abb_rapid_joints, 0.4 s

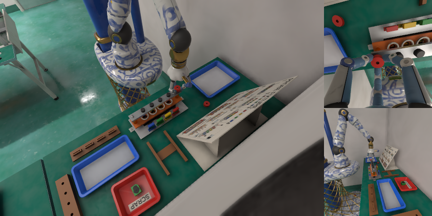R joints -45 16 -33 127 13 41 133, 392 92 120, -1 0 -100, -65 -76 1, 25, tips 0 -21 146, 17 10 145, -18 10 146. Torso joints 519. Base. Camera 746 -204 678, -46 26 -85, 57 82 -5
MoveAbsJ [-45.3,15.6,-33.2,127.2,13.2,41.0,133.2], vmax, fine, tool0;
g_MoveTo 25.3;
Set_thumb [0.0,-21.1,146.0];
Set_index [17.4,10.1,145.3];
Set_middle [-18.3,9.8,146.1];
Set_torso [518.7];
Set_base [0.0,0.0,0.0];

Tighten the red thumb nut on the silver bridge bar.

MoveAbsJ [-44.8,15.2,-32.5,127.1,12.5,41.2,130.5], vmax, fine, tool0;
g_MoveTo 26.5;
Set_thumb [0.0,-22.0,146.0];
Set_index [18.7,11.1,145.5];
Set_middle [-19.4,9.9,146.1];
